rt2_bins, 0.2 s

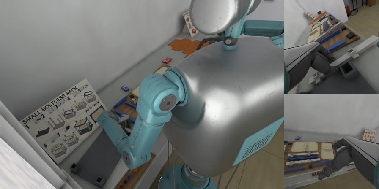R 412 -302 353, 8 39 -92, 99 -15 2, 96, tips 15 -12 123, 21 106 124, 4 106 125. L 355 272 20, -14 -11 -98, -60 80 -1, 16, tips 15 -23 125, 21 -54 126, 3 -55 127. Base. Camera -266 425 835, 70 -30 -65, -44 -89 -6

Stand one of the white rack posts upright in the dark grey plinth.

0 128 128 128 128 128 128 0 128 128 128 128 128 128 128 128 128 128 128 128 128 128 128 186 128 123 129 128 120 129 129 122 128 128 128 128
